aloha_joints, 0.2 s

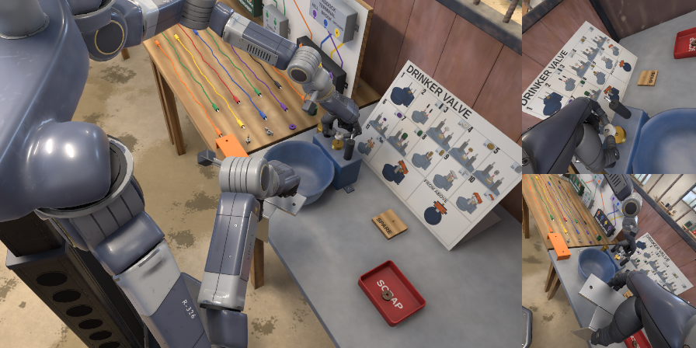R joints 57 51 -95 127 42 -74 20, 364 -65 233, 0 0 -100, 71 71 0, 83, tips 15 -2 125, 24 96 126, 5 96 125, -10 43 56, -22 42 51. L joints 37 72 -102 69 67 -37 17, 617 152 139, 0 0 -100, -90 43 0, 9, tips 17 -30 107, 18 -63 108, 7 -45 63, -11 -43 56, -22 -42 51. Torso joints 720. Base. Camera 215 -581 978, 15 61 -78, 97 -25 -1
[0.645, 1.261, -1.782, 1.207, 1.161, -0.645, 0.290, 0.10, 0.017, -0.030, 0.107, 0.018, -0.063, 0.108, 0.007, -0.045, 0.063, -0.011, -0.043, 0.056, -0.022, -0.042, 0.051, 1.001, 0.898, -1.662, 2.216, 0.740, -1.283, 0.358, 0.86, 0.015, -0.002, 0.125, 0.024, 0.096, 0.126, 0.005, 0.096, 0.125, -0.010, 0.043, 0.056, -0.022, 0.042, 0.051, 0.720, 0.000, 0.000, 0.000]

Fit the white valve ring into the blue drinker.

[0.641, 1.234, -1.789, 1.187, 1.143, -0.624, 0.285, 0.00, 0.018, -0.035, 0.104, 0.019, -0.055, 0.104, 0.007, -0.045, 0.062, -0.011, -0.043, 0.056, -0.021, -0.041, 0.051, 1.001, 0.899, -1.661, 2.217, 0.741, -1.284, 0.358, 0.71, 0.017, 0.037, 0.123, 0.024, 0.076, 0.127, 0.005, 0.078, 0.124, -0.010, 0.044, 0.055, -0.021, 0.041, 0.051, 0.720, 0.000, 0.000, 0.000]
